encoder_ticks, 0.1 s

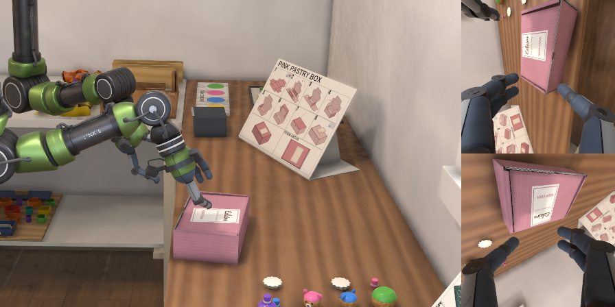R joints -7 -4 117 -15 -89 -76, 530 -138 1037, 45 47 -76, -11 87 47, 59, tips 0 -39 146, 12 38 147, -12 38 146. L joints -39 -11 122 -4 -103 29, 431 15 1026, 74 -12 -67, -66 10 -74, 60, tips 0 39 145, 12 -38 146, -12 -38 146. Torso joints 776. Base. Camera 530 -1617 1690, 3 93 -36, 100 -3 3
1970,2002,3379,1882,1034,1188,59,0,-39,146,12,38,147,-12,38,146,1607,1918,3435,2002,873,2373,60,0,39,145,12,-38,146,-12,-38,146,776,0,0,2048

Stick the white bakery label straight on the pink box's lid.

done
